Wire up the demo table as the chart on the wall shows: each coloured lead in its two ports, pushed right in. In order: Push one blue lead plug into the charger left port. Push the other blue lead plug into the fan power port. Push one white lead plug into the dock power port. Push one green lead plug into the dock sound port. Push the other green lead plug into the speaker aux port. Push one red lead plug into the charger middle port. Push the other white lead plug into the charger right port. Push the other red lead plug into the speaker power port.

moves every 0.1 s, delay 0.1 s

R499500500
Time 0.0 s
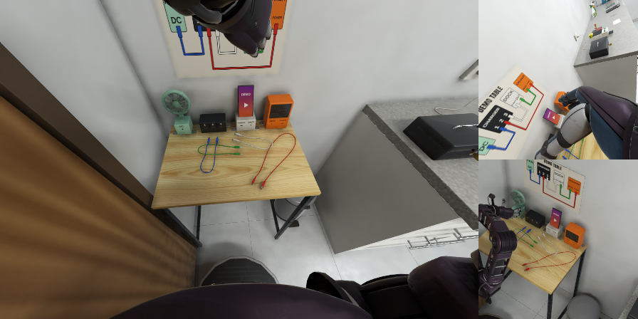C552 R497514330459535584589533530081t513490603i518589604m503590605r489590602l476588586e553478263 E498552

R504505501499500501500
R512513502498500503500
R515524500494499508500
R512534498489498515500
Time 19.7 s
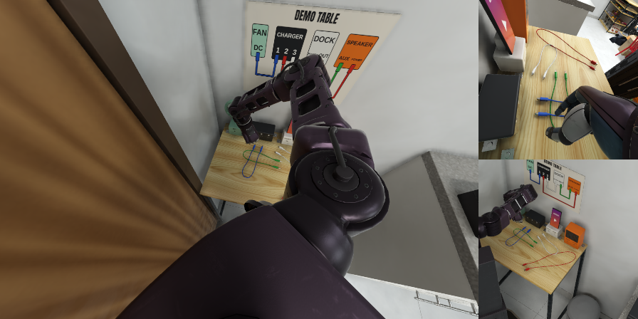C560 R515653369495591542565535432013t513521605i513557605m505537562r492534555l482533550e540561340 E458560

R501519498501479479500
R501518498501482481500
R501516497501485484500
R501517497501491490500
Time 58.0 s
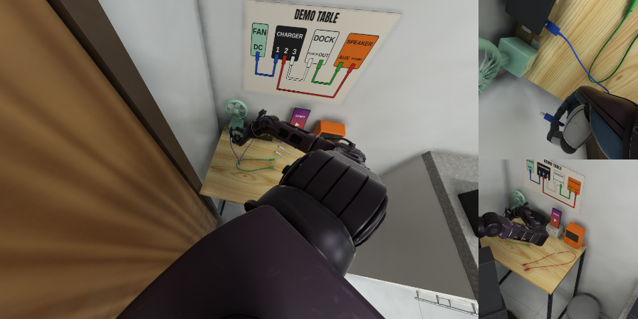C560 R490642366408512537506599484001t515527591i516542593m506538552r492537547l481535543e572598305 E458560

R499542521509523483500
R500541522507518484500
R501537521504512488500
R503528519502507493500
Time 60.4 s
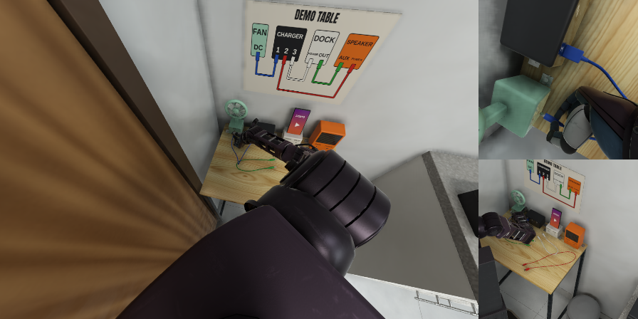C560 R493669384422529556530595493002t516526591i516542593m506538552r492536546l482536542e552607309 E458560

hold
hold
R499500501
R499500503
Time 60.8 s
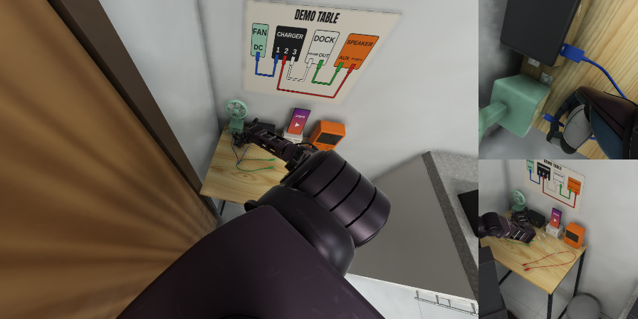C560 R493669384422529555530595492002t516526591i516542593m506538552r492536546l482536542e552607310 E458560

R499500503
R500500502
R500499502
R500499502t501515492i503486489
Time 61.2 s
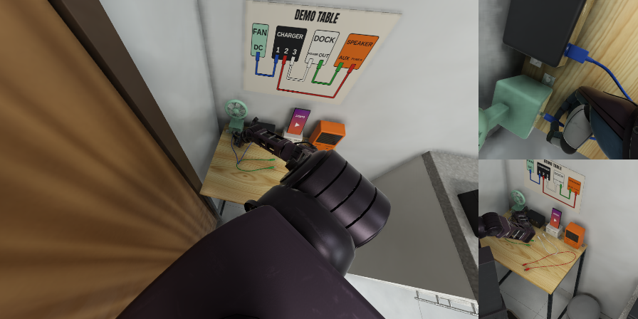C560 R493669385422529555530595492002t516526591i516542593m506538552r492536546l482536542e551606311 E458560

Rt501518491i504484487
Rt502520489i505482485
Rt502522487i505481482
Rt503523485i506479480
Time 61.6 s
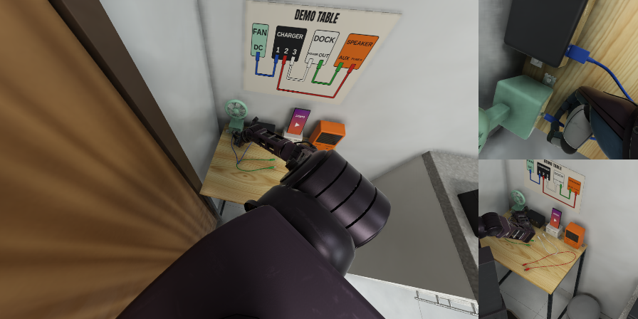C560 R493669386422529555530595492002t515526591i516542593m506538552r492536546l482536542e551606311 E458560

Rt503524484
hold
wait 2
R500499502
R500499503
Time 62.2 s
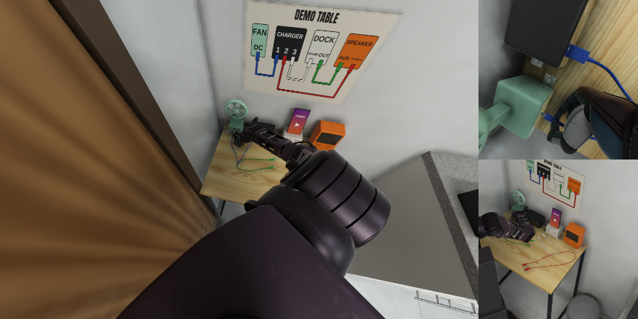C560 R493669386422529555530595492001t515527591i516542593m506538552r492536546l482536542e551606311 E458560

R500498505
R500497507
R501497507
R501497507
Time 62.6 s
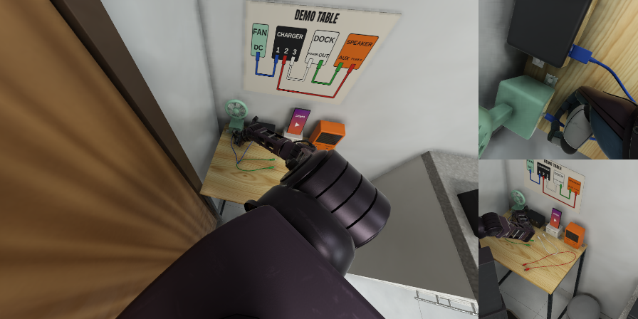C560 R493669387422530554530595492001t515527591i516543593m506538552r492536546l482536542e550606312 E458560

hold
hold
R500497506
R500497507
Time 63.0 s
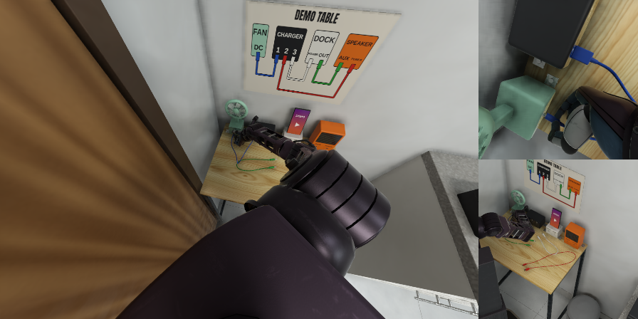C560 R493669387422530554530595492001t514527591i516543593m506538552r492536546l482536542e550606313 E458560

R501496508
R501496508
hold
Rt505523485i506478478
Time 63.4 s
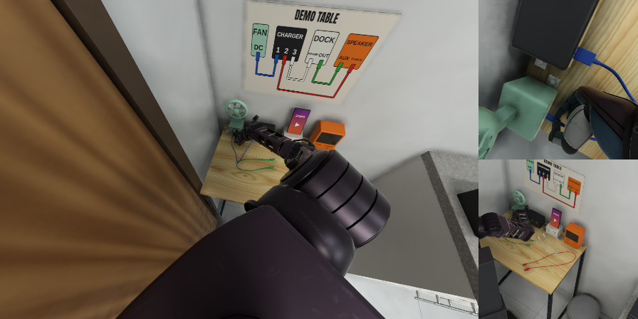C560 R493669388422530554530595492000t513528591i516543593m506538552r492536546l482536542e550606313 E458560

hold
hold
R499497505
hold
R500497506
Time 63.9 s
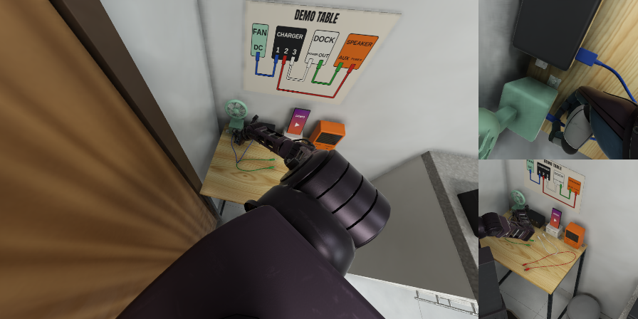C560 R493669388422530554530595492000t513528591i516543593m506538552r492536546l482536542e549606313 E458560

hold
hold
R500498504t505518490i505482485
R501499501t502506497i502493496
Rt500499500i500501500
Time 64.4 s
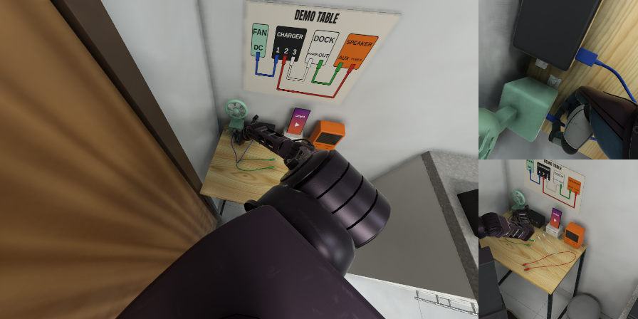C560 R493669388422530555530595492001t513527591i516543593m506538552r492536546l482536542e550606313 E458560

R501497501t500497500i499503501
R502496500t500495500i497504500
R503496497t500490499i497514498m500499504r500499503l500499503
R505496494t500496500m500499505l501497503
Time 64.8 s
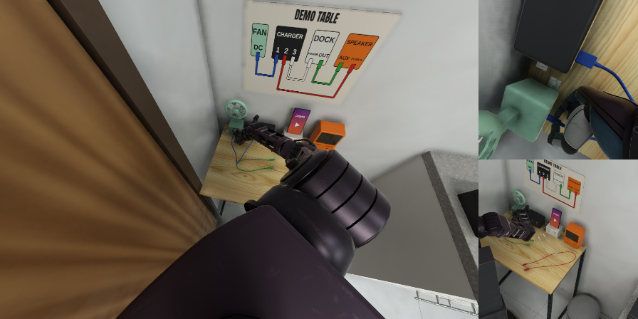C560 R494668388422529555530595492007t514523591i516547594m506538553r492536546l482536542e551605312 E458560

R507494492t501501500i499508498m500500505r500498506l500499503
R508487490501498500500t501504500i500501499m500500505r500499503l501498503
R509479488504496500500m500500504r500498503l500499504
R514471483509491499500m500499504r500499503
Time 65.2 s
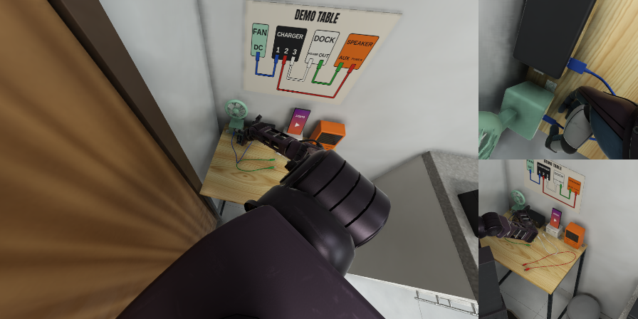C560 R497664385421529554530595494013t514522590i514557592m506537559r492534552l482533547e560603310 E458560

R520465479513486498500i500499500
R527461477518483497500l500500501
R529464478519483496500r500500501
R519477485513488497500l500500501
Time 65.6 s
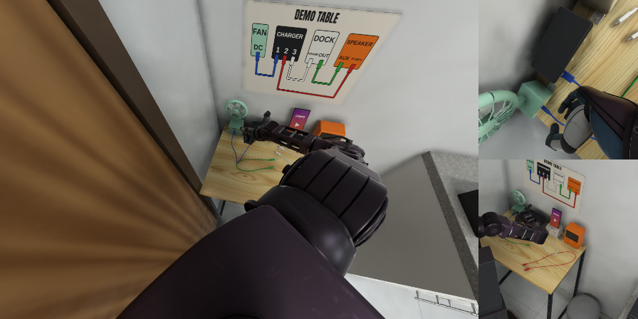C560 R507649376412522543533592521011t514523590i514556592m506537562r492533554l482532549e579589305 E458560

R505491494
hold
R498500500501499500500
hold
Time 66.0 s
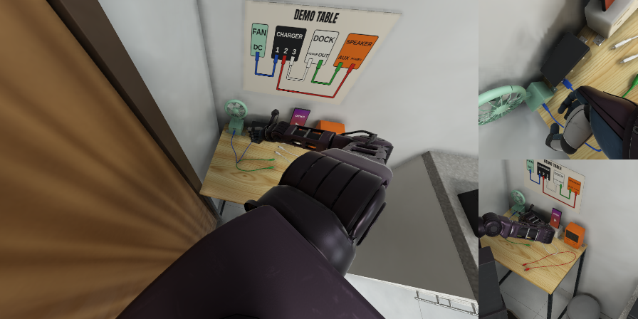C560 R510645373410521538533590530011t514523590i514556592m506537562r492533555l482532550e582587305 E458560

R500500499500500500500
hold
Rt500498504i499503505
Rt500489511i498514512
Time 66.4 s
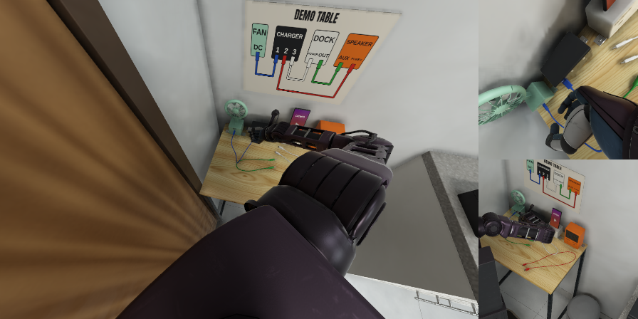C560 R510646373409520537533590530011t514523590i514556592m506537562r492533555l482532550e582586305 E458560

Rt501479514i498525513
Rt500473509i500525507
Rt499477503i501519500
Rt498486499
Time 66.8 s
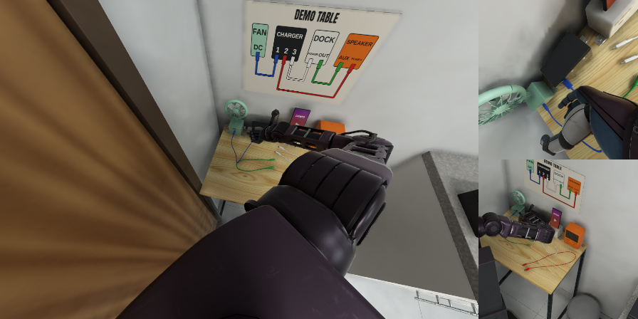C560 R510646373410521537533590530043t515503604i512580606m506537562r492533555l482532550e582586305 E458560

hold
hold
R515491491510494495500t500506501i500495501
R532483483519488489500t500511501i500488501
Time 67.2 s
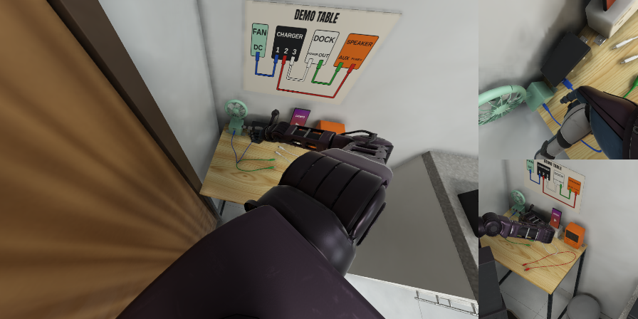C560 R511645373409521537533589532061t513490603i513589604m506537562r492533555l482532550e582586305 E458560

R540484481522487485500t500514501i500488501
R540492485522489483500t500512500i500487500e520496465
R539502490521491480500t499512500i499487500e512509462
R539509492519492477500t499513500i499487500e506515461
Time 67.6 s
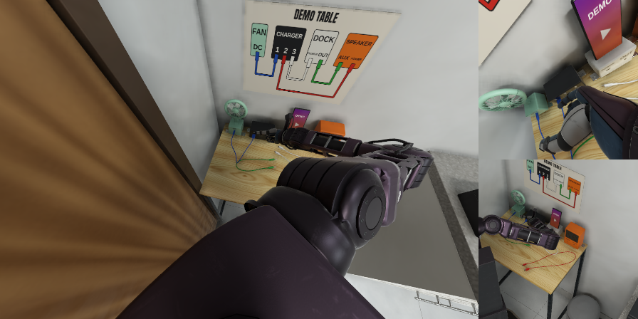C560 R530641366411535528544560567035t513507605i513571605m506537562r492533555l482532550e593582289 E458560

R537516495516494476500t500513500i500487500e498521465
R536523497514495474500t500510500i500489500e492526469
R534530500512496473500t500508500i500495500e485531475
R531534502509497472500t500503500i500496500e479534480
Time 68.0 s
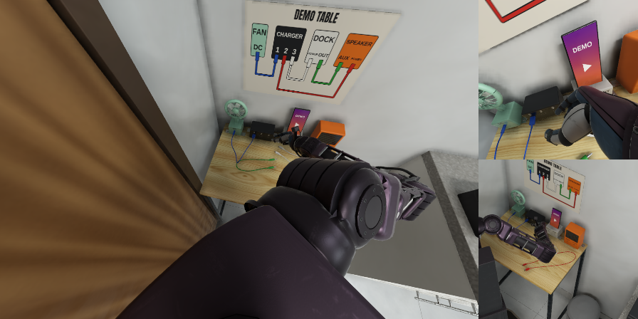C560 R545649365423556531553530579016t512519605i512558605m506537562r492533555l482532550e592589278 E458560

R526535503506498475500i500499500e476533487
R520533503504499480500t501506498i501492498m500500499l501501499e476528493
R513527503502500488500t500501500i500499500m499500500l501500500e481520499
R508520503501500495500t501507498i501494498m500500499l500500499e487512503
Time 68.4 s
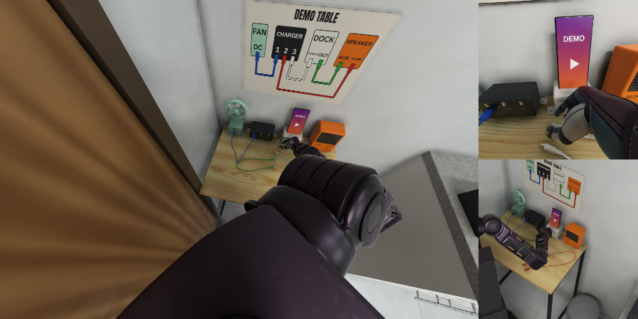C560 R556664366444576534556505582009t513524604i513553604m506537562r492533555l482533550e583602272 E458560

R504511502t501512497i502490497m500500497r500500498l500500498e494506503
Rt500499501i500502501m500500501r500500501l500500501
Ri499506502l500500501
Rt499492502m500500502r500500501
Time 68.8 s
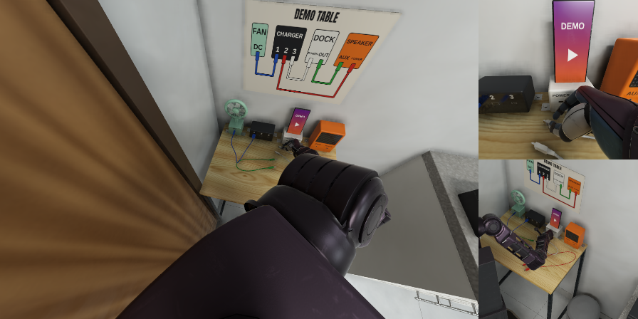C560 R558668367446577534556503583002t513529603i514550604m505536561r492533555l482533549e579605273 E458560

hold
hold
R498500501
R497500501
hold
